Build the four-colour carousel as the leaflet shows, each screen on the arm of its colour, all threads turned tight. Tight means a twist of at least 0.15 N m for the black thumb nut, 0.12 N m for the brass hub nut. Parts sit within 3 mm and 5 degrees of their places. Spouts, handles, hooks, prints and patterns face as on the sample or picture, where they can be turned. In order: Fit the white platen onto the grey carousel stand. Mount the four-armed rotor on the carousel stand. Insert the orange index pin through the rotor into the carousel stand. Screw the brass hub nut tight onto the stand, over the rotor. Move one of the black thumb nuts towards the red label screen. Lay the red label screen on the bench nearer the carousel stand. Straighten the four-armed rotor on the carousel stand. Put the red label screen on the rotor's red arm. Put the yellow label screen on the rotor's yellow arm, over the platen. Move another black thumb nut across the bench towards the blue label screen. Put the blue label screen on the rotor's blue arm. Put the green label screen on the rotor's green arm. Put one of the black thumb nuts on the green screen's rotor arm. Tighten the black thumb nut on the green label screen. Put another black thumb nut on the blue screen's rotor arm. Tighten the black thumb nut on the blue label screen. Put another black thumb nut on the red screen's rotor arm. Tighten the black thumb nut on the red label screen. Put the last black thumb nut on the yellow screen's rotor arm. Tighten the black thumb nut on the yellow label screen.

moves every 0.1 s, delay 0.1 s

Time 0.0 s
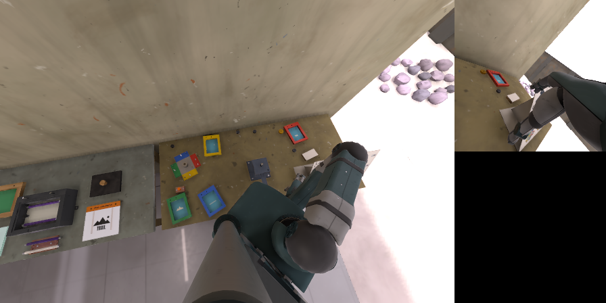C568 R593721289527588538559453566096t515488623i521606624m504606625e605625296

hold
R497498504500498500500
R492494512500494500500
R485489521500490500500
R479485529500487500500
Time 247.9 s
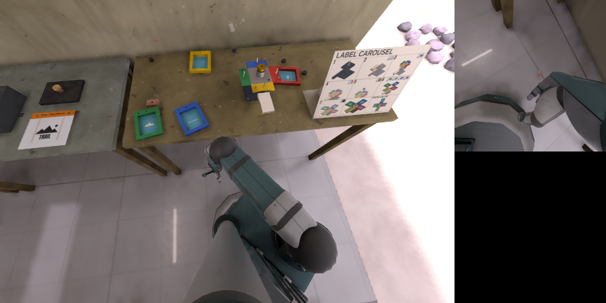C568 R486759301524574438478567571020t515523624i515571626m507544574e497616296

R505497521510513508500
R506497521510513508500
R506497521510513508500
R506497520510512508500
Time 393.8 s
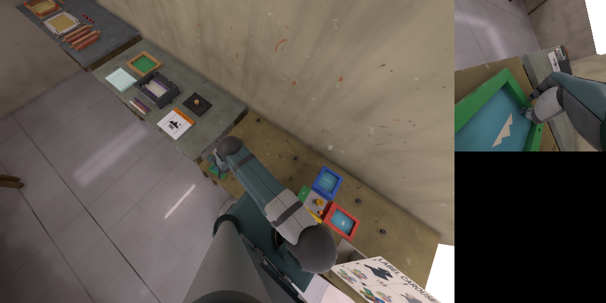C568 R477760336517593531412500548004t515533624i515561625m507544567e502621300

R507499498497505502500
R510499497495508503500t501512496m500500497
R512499497493511504500
R514499497493513505500
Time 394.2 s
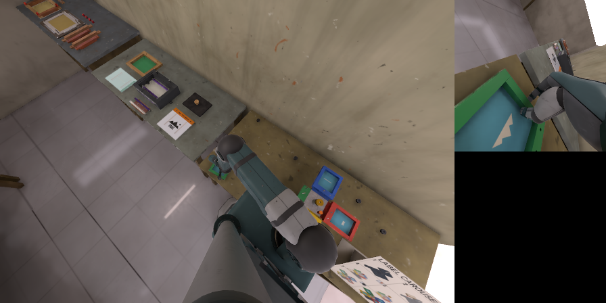C568 R480759334516596525417500556004t515533624i516561625m507544564e503620301

R515499497493514506500m500501499
R514499498493514506500
R513500499494514506500
R511500500495513506500
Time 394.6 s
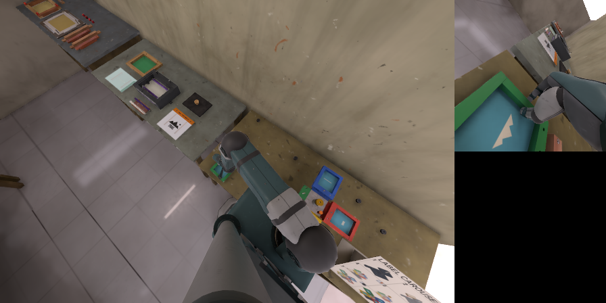C568 R486759333512599511430500572004t515534624i516561625m507544563e506619303

R508500501496511505500
R506500501497508504500
R504500500498505502500t501509497i501491497
R502499500t500503499i500497499
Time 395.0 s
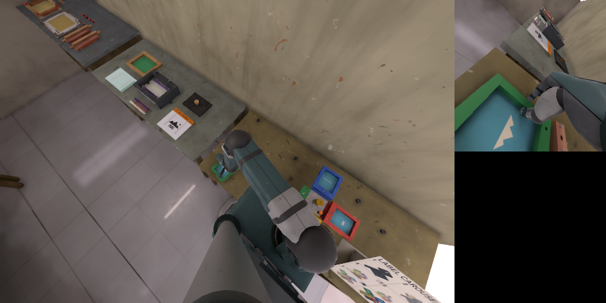C568 R489760333506600505441500581005t515534624i516561625m507545563e509619305

Rt500499500i500501500
Rt500497500i500503500
R500500500t500495500i500505500
Rt500493500i500506500m500501503
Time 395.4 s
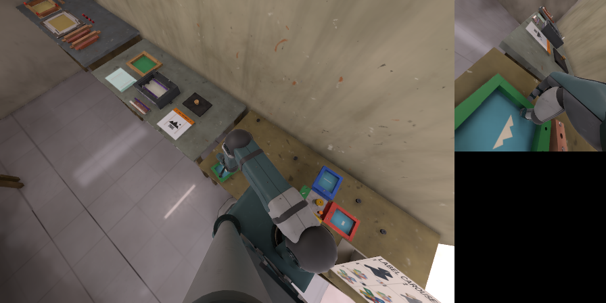C568 R489759333506600504442500581009t515530624i515564625m507545563e509618305

Ri500504500m500498507
Rm500499509
Rm499499507
Rm499500502
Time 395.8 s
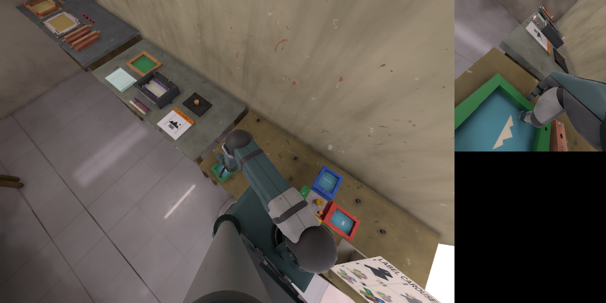C568 R489759333506600504442500581016t515525624i515569625m507543570e509618305

Ri500500501m500500502
Rm500500502
hold
R500499500
R500493500
R500487500t501497501i500502500
